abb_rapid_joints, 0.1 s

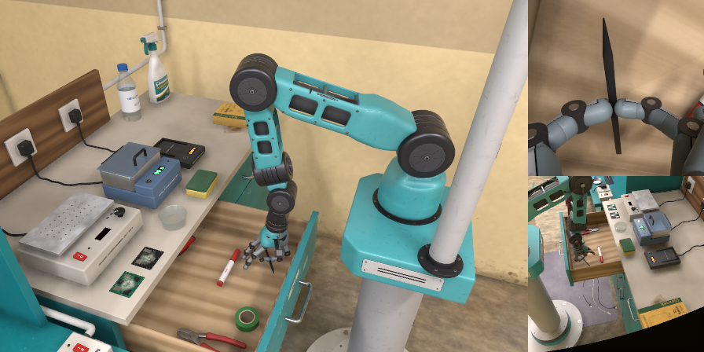R joints -12 67 133 -6 -27 -19, 341 96 40, 10 12 -99, 87 47 15, 1, tips 0 -10 107, 19 68 120, 0 5 109, -19 68 120. Camera 84 858 921, 27 -76 -59, -94 -34 0
MoveAbsJ [-11.7,66.5,133.1,-6.1,-26.8,-19.3], vmax, fine, tool0;
g_MoveTo 1.1;
Set_thumb [0.0,-10.4,107.5];
Set_index [19.3,68.5,119.7];
Set_middle [0.0,5.4,108.8];
Set_ring [-19.3,68.5,119.7];

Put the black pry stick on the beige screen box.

MoveAbsJ [-11.7,65.1,133.8,-6.0,-26.1,-19.2], vmax, fine, tool0;
g_MoveTo 0.2;
Set_thumb [0.0,-8.1,106.1];
Set_index [19.3,68.6,119.6];
Set_middle [0.0,0.7,106.3];
Set_ring [-19.3,68.6,119.6];
